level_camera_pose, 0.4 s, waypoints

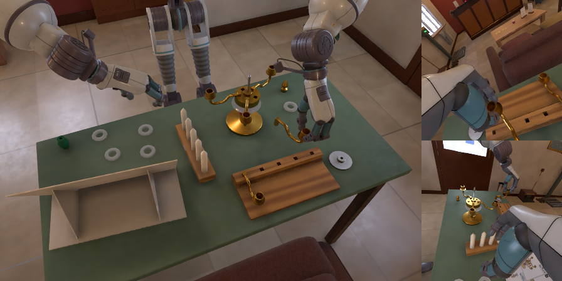R -211 680 702, 7 94 32, 98 -1 -19, 64, tips 22 16 153, 33 100 155, 9 100 154. L 288 731 606, -6 100 3, -44 -5 89, 17, tips 21 -37 153, 33 -75 154, 9 -74 154. Base. Camera 941, 0 79 62, 100 0 0
R447670426507594532598499481064t500500500i500500500m500500500 L572683402494600503456495589017t500500500i500500500m500500500 B500500500

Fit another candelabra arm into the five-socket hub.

R447670426507594532598499481063 L564673442496600497425499566003t502479493i498511496m500508497
